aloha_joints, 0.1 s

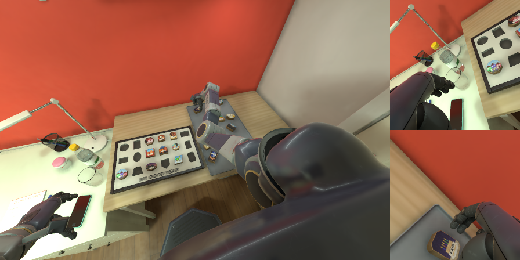R joints 11 57 41 36 -11 -55 -40, 684 -409 52, 1 0 -100, 100 -4 1, 53, tips 15 13 124, 23 81 125, 6 81 125, -10 40 66, -21 39 60. L joints 107 62 -99 141 46 -74 33, 330 271 187, 0 0 -100, -100 0 0, 96, tips 15 12 123, 21 -106 124, 4 -106 125, -13 -107 122, -28 -104 102. Torso joints 639. Base. Head -31 52. Camera 98 -39 673, 53 -31 -79, -51 -86 0
[1.867, 1.085, -1.728, 2.466, 0.796, -1.297, 0.575, 1.00, 0.015, 0.012, 0.123, 0.021, -0.106, 0.124, 0.004, -0.106, 0.125, -0.013, -0.107, 0.122, -0.028, -0.104, 0.102, 0.187, 0.991, 0.723, 0.635, -0.184, -0.956, -0.692, 0.55, 0.015, 0.013, 0.124, 0.023, 0.081, 0.125, 0.006, 0.081, 0.125, -0.010, 0.040, 0.066, -0.021, 0.039, 0.060, 0.639, 0.000, 0.000, 0.000, -0.534, 0.906]

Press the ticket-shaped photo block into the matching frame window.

[1.866, 1.086, -1.728, 2.466, 0.796, -1.298, 0.575, 1.00, 0.015, 0.012, 0.123, 0.021, -0.106, 0.124, 0.004, -0.106, 0.125, -0.013, -0.107, 0.122, -0.028, -0.104, 0.102, 0.208, 1.000, 0.724, 0.596, -0.164, -0.930, -0.725, 0.55, 0.015, 0.013, 0.124, 0.023, 0.081, 0.125, 0.006, 0.081, 0.125, -0.010, 0.040, 0.066, -0.021, 0.039, 0.059, 0.639, 0.000, 0.000, 0.000, -0.533, 0.906]
